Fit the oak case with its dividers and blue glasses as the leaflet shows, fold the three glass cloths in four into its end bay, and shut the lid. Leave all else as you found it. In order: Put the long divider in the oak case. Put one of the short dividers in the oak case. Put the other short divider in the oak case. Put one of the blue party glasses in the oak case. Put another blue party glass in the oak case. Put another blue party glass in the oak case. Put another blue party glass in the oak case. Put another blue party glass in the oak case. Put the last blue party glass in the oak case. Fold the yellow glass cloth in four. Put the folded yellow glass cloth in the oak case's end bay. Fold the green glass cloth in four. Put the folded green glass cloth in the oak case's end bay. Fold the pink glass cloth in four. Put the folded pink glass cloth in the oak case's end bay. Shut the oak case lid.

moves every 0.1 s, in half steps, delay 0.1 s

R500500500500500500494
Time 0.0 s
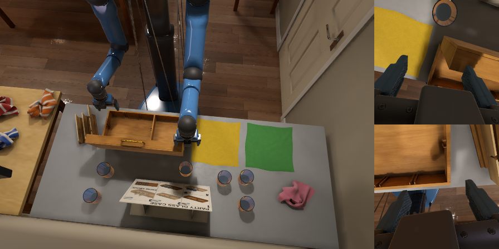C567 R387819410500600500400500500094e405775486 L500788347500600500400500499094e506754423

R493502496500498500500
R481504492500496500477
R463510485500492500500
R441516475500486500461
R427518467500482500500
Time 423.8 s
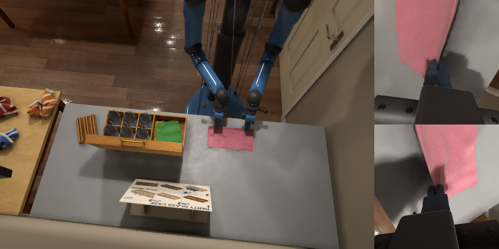C567 R544850393495588452491452413002e507781489 L588850389495588453509548587002e622780489

R501510514497500501500 L501512514497500501500
R501510512497500501500 L501508512
R501508512498500499500 L501506510497500501500
R500506509498500499500 L500506509
R501504507 L501506507498500499500
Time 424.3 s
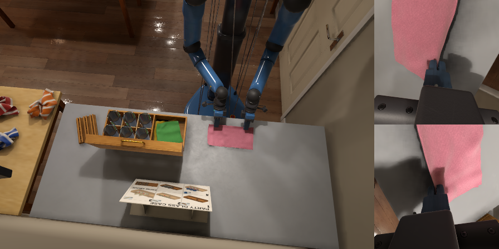C567 R544852397495587451491450414002e506780491 L589852392495587451509549587002e624779491

R500504504
L499502502
L499500502
hold
hold
hold
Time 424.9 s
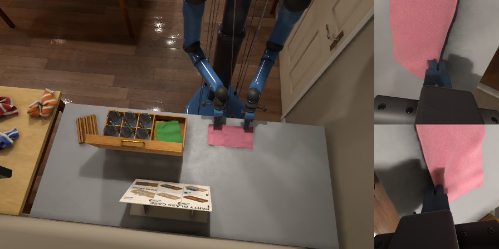C567 R544853397495587451491450414002e506780491 L589853393495587450509550586002e624779492

R502500501497500501524 L500500500500500500524
hold
R500500500500500500500
hold
hold
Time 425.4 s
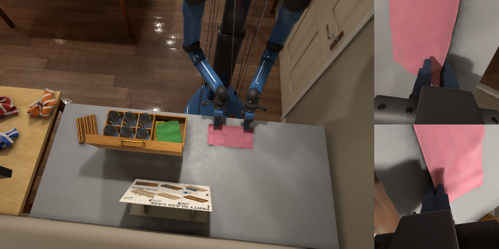C567 R544853397495586450492450414018e506780491 L589853393495587450509550586026e624779492

hold
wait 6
R501496503 L500498500
R500492504 L501496503
R501486507 L501494503
R501480512 L500492504
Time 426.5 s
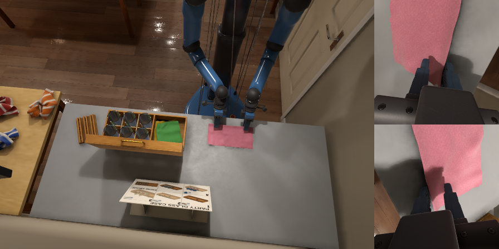C567 R544852398495586450491450414026e505780492 L589853393495587451509550586026e624779492

R501474514 L501488507
R502470517501502498500 L502486508
R506470514502506496500 L501484510
R506472510505510496504 L501480510
R508478502508516493500 L503478511
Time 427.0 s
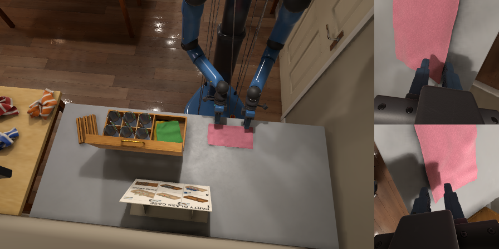C567 R545844402495587451488451414026e503780495 L589849395495587450509550586026e626778495

R512484495510524490507 L505478512
R514488491509528487500 L508478511501498503500
R515488490509528487503 L513478509502498501505
R515488490512528486500 L517480507502498501500
R516488488512528486503 L520482506502498501509
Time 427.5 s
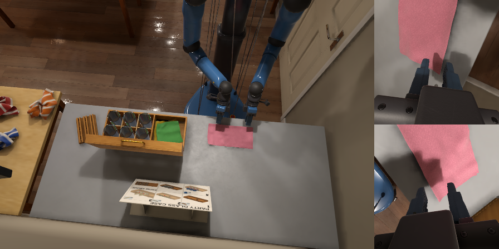C567 R549840400495592460463461416036e507781489 L591843398495587451508549587026e627777499

R516488488511528488500 L523482503502496501500
R515492492511528488500 L525482500504496502504
R515496492510530490500 L525484500504496502500
R515502492509530491504 L526486503504496500504
R514506494508530493500 L526484503504496500500
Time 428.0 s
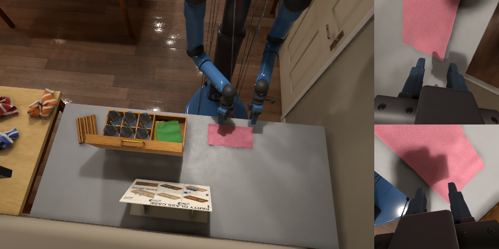C567 R552838398496595470439474425039e511781482 L597838399495588453504547588039e625776502

R514508496507532495500 L527484501504496502504
R514508496507532495500 L527484501502496501500
R514508496508532493504 L527484501502496501504
R514508494508532493500 L525484500504496502500
R514510494507530495500 L527484501504496500504
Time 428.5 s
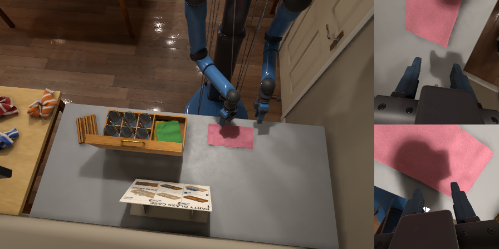C567 R557841396494598480416484448047e517779474 L605834399495590456500544590051e621776504

R516508495507530495500 L527484501504496500500
R515508497510532494504 L527484501504496502504
R516508495510532494500 L527484501504496502500
R516508495508532493500 L524484502504496502504
R514508496507530495500 L524484502
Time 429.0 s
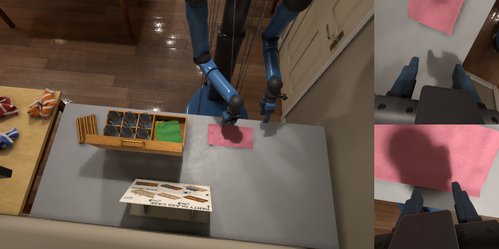C567 R561843395495599490404492474051e521778467 L612829399496591459496541591063e617776503

R514508496507528495503 L524484502503496499503
R514508496507526495500 L522486501504496500500
R514506496506524494500 L520488501
R511504497505520496500 L518490501502498501500
R508502498504518497500 L516490500502496501504
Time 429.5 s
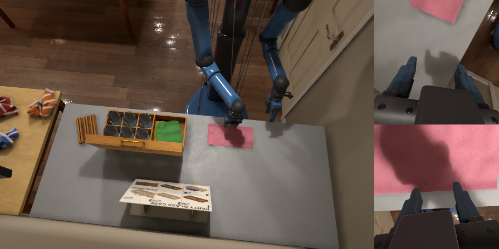C567 R565846393498600497400498499054e524776462 L619826399496592461494538592066e614777502

R507502499504514497500 L512492499
R505504498504510497500 L509494500
R504502497501506498500
R503500499500504500500 L504498502502500501500
hold
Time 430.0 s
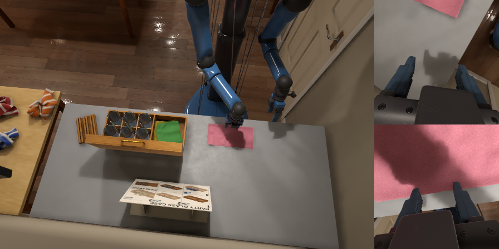C567 R566846393500600500400500509054e525775460 L621824399496592462492538592070e613777501

hold
hold
R500508500
R499518502
R499526502
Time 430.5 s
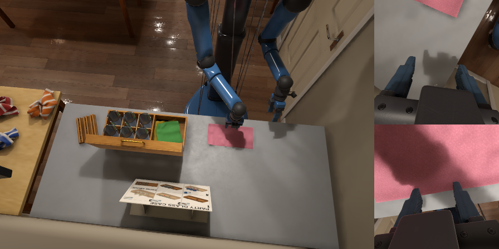C567 R566848393500600500401500510054e525775460 L621824399496593463492537593070e613777501

R500530500501500498500
R502528501
R499522502
R499512502
hold
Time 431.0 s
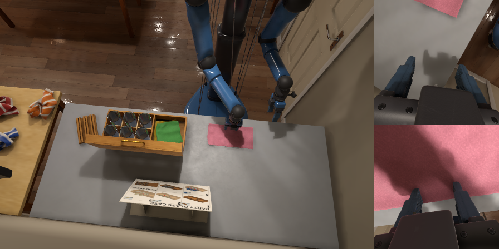C567 R566855393500600500400500510054e526775459 L621824399496593463492537593070e613777501

hold
hold
R500502500
R500504500
R500504500
R500504500
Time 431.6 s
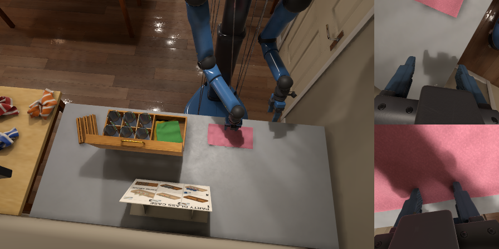C567 R566856393500600500400500510054e526775459 L621824399496593463492537593070e613777501

R500504500
R500504500
R500504500
R500504500500500500497
hold
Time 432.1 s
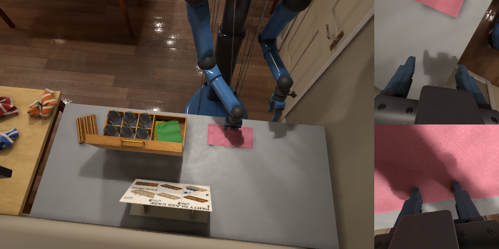C567 R566856393500600500401500510054e526775458 L621824400496593463492537593070e613777501

hold
hold
hold
hold
R499502502500500500497
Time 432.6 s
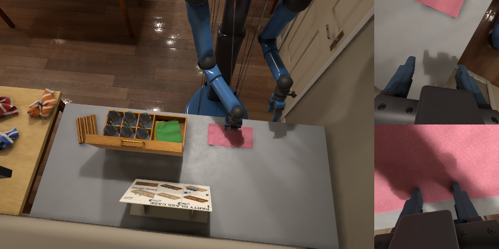C567 R566856393500600500401500510052e526775458 L621824400496593463492537593070e613777501

hold
R500504500500500500497
hold
R499504502500500500497
hold
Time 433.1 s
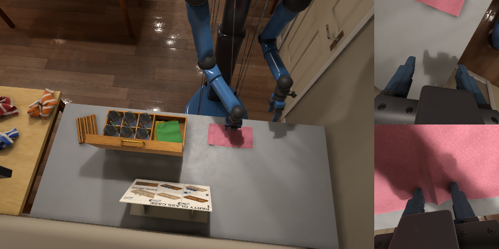C567 R566856393500600500400500510043e526775458 L621824400496593463492537593070e613777501

R499504502500500500497
hold
R499504502502500501496
hold
R499504502500500500497
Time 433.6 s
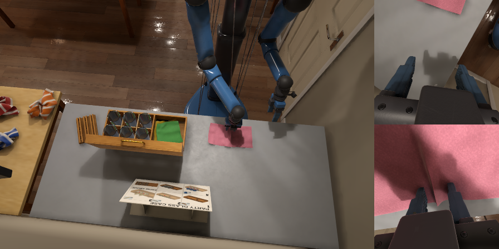C567 R566856393500600500400500510037e526775458 L621824400496593463492537593070e613777501

hold
R499504502500500500497
hold
R499504502500500500497
hold
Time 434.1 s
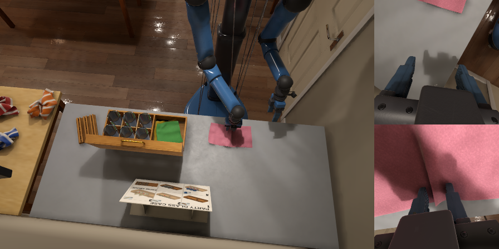C567 R566856393500600499400500510029e526775459 L621824400496593463492537593070e613777501

R499502502502500501497
R499504502
R499504502501500498497
hold
R499504502500500500497
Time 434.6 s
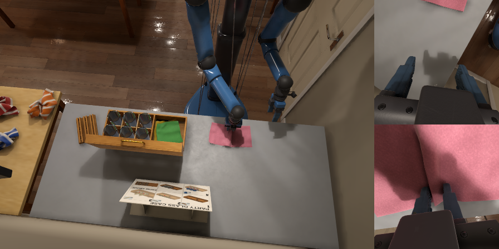C567 R566856393501600500401501510024e526775459 L621824400496593463492537593070e613777501

hold
R501504503502500501495
hold
R499504502500500500495
hold
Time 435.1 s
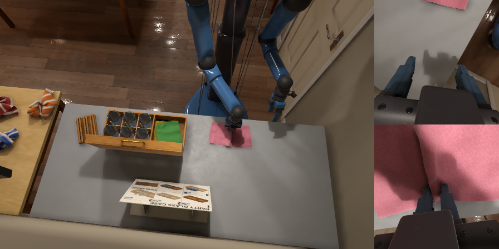C567 R566856393500600500400500510013e526775458 L621824400496593463492537593070e613777501

R499502502500500500496
hold
R499504502500500500496
hold
R501504503502500501495
hold
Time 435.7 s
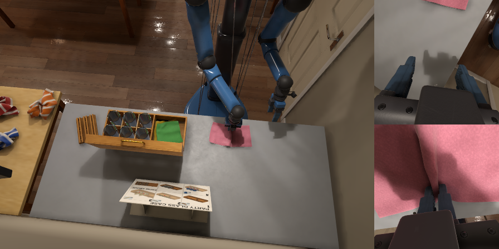C567 R566856393500600500400500510010e526775459 L621824400496593463492537593070e613777501

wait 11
R499502502
R499500502
hold
R499498502
hold
hold
hold
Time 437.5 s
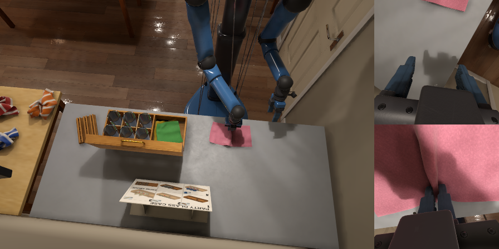C567 R566856394500600500400500510010e526775459 L621824400496593463492537593070e613777501

R500498500
R500496500
R500492500
R500486500
R500482500
R500478500498502499500
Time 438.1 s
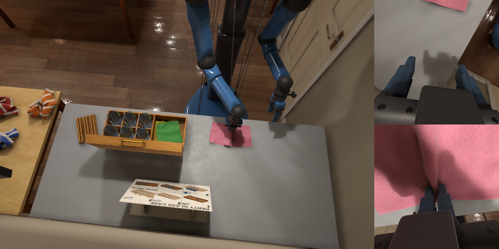C567 R566854393500600500400500510010e526775459 L621824399496593463492537593070e613777501

R500474500
R499470502500500500500
R498464499
R496460498
R496460498
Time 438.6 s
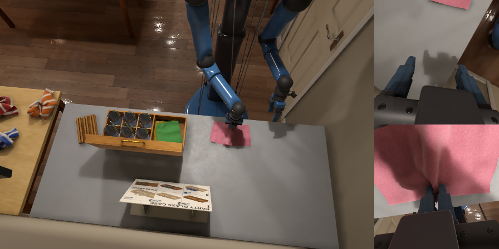C567 R566845393500600499401501510010e524776461 L621824400496593463492537593070e613777501

R496460500
R496458500
R494458499
R490460497
R485464494
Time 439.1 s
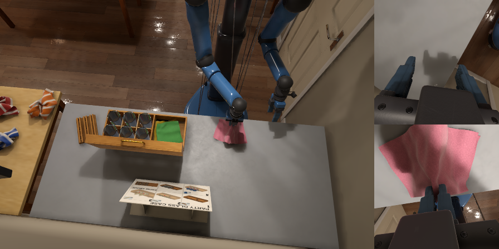C567 R565834393500600499401501511010e523776462 L621824400496593463492537593070e613777501

R480466494
R476468494
R472470494
R470470493
R470472493
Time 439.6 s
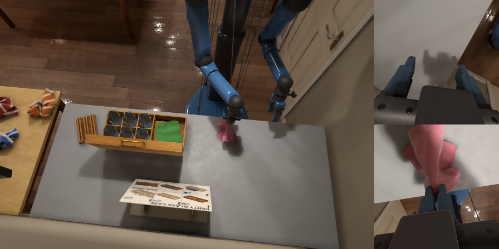C567 R558825391501600500401501510010e521777462 L621824399496593463492537593070e613777501

R467476494
R464484494
R463488496
R461494497
R458496498
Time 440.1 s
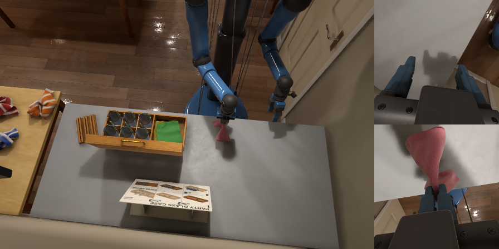C567 R549820390501600500401501510010e518777463 L621824399496593463492537593070e613777501

R458498498
R458498498
R458500498
R460500499
R464498499
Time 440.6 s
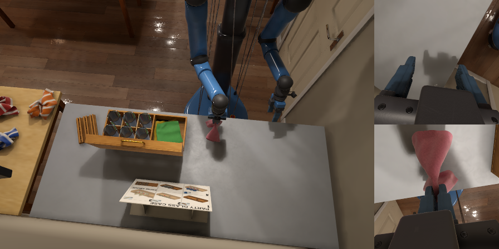C567 R537819389501600500401501511010e515778465 L621824399496593463492537593070e613777501

R467498498
R471500498
R478500499
R482498499
R484498500
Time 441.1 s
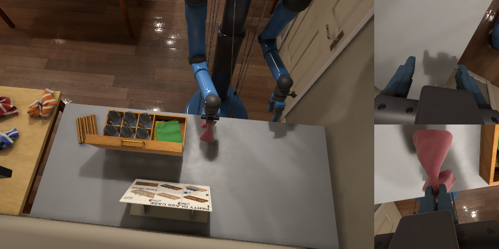C567 R529819389500600500401500510010e513778466 L621824399496593463492537593070e613777501

R490500501
R496500500
hold
hold
R500500500
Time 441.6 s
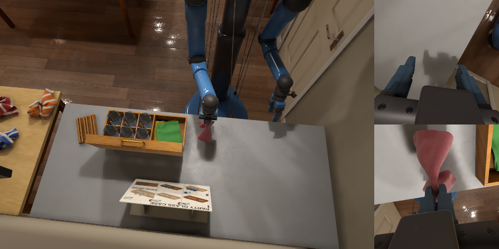C567 R527819389500600500401500511010e513778466 L621824400496593463492537593070e613777501

hold
hold
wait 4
R497500501
R496500500
R491500500
